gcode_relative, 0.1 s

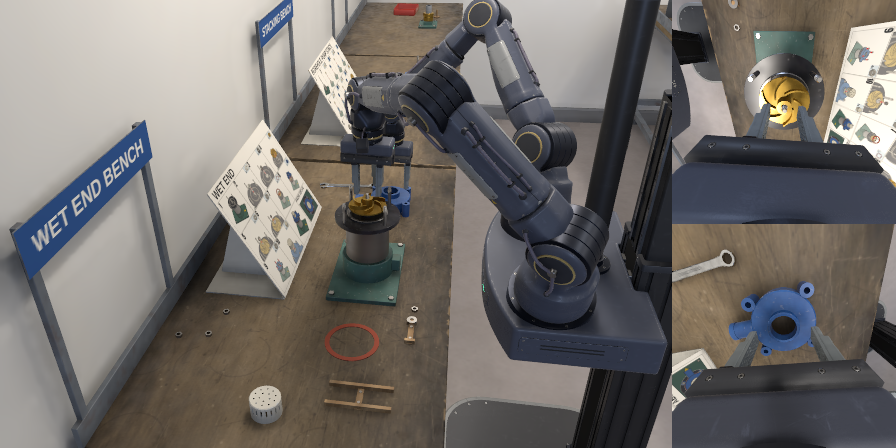R 423 -407 80, 0 0 -100, -99 10 0, 76. L 442 -83 230, 0 0 -100, 100 -8 0, 38. Base. Camera 269 1134 888, 17 -84 -52, -98 -18 -3

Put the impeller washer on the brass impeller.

T2 G91 G1 X-3.6 Y7.7 Z7.4 A0.0 B-0.1 C-2.3 S52.2
